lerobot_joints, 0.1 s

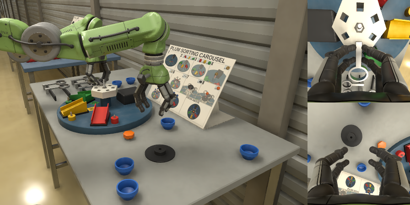R joints 21 12 52 37 135 126 -8, 560 -378 153, 0 0 -100, -53 85 0, 51, tips 19 -33 147, 18 34 147, -18 34 146, -18 -34 147. L joints -13 22 3 88 129 145 138, 534 62 129, 0 -11 -99, -100 0 0, 11, tips 18 14 146, 18 -14 146, -18 -14 146, -18 14 146. Torso joints 800. Base. Camera 159 -1019 489, 49 78 -39, 85 -53 0
{"right_j1.pos": 20.7, "right_j2.pos": 12.5, "right_j3.pos": 51.6, "right_j4.pos": 37.4, "right_j5.pos": 135.5, "right_j6.pos": 126.4, "right_j7.pos": -7.5, "right_grip.pos": 41, "right_thumb_x.pos": 18.9, "right_thumb_y.pos": -33.5, "right_thumb_z.pos": 147.0, "right_index_x.pos": 18.4, "right_index_y.pos": 34.0, "right_index_z.pos": 147.0, "right_middle_x.pos": -18.4, "right_middle_y.pos": 33.8, "right_middle_z.pos": 146.2, "right_ring_x.pos": -18.4, "right_ring_y.pos": -34.2, "right_ring_z.pos": 146.9, "left_j1.pos": -13.2, "left_j2.pos": 22.5, "left_j3.pos": 2.8, "left_j4.pos": 87.6, "left_j5.pos": 129.3, "left_j6.pos": 144.8, "left_j7.pos": 138.1, "left_grip.pos": 9, "left_thumb_x.pos": 18.4, "left_thumb_y.pos": 13.5, "left_thumb_z.pos": 145.6, "left_index_x.pos": 18.4, "left_index_y.pos": -13.7, "left_index_z.pos": 145.8, "left_middle_x.pos": -18.4, "left_middle_y.pos": -13.6, "left_middle_z.pos": 146.0, "left_ring_x.pos": -18.4, "left_ring_y.pos": 13.8, "left_ring_z.pos": 145.9, "t1.pos": 800.4, "forward.pos": 0.0, "left.pos": 0.0, "turn_left.pos": 0.0}

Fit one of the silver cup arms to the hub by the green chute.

{"right_j1.pos": 20.7, "right_j2.pos": 12.5, "right_j3.pos": 51.6, "right_j4.pos": 37.4, "right_j5.pos": 135.5, "right_j6.pos": 126.4, "right_j7.pos": -7.5, "right_grip.pos": 40, "right_thumb_x.pos": 18.9, "right_thumb_y.pos": -33.5, "right_thumb_z.pos": 147.0, "right_index_x.pos": 18.4, "right_index_y.pos": 33.9, "right_index_z.pos": 147.0, "right_middle_x.pos": -18.4, "right_middle_y.pos": 33.3, "right_middle_z.pos": 146.1, "right_ring_x.pos": -18.4, "right_ring_y.pos": -34.2, "right_ring_z.pos": 147.0, "left_j1.pos": -13.2, "left_j2.pos": 22.5, "left_j3.pos": 2.8, "left_j4.pos": 87.5, "left_j5.pos": 129.2, "left_j6.pos": 144.8, "left_j7.pos": 138.1, "left_grip.pos": 10, "left_thumb_x.pos": 18.4, "left_thumb_y.pos": 14.5, "left_thumb_z.pos": 145.6, "left_index_x.pos": 18.4, "left_index_y.pos": -15.7, "left_index_z.pos": 145.8, "left_middle_x.pos": -18.4, "left_middle_y.pos": -14.1, "left_middle_z.pos": 145.5, "left_ring_x.pos": -18.4, "left_ring_y.pos": 14.8, "left_ring_z.pos": 146.0, "t1.pos": 800.4, "forward.pos": -0.2, "left.pos": 0.0, "turn_left.pos": 0.0}
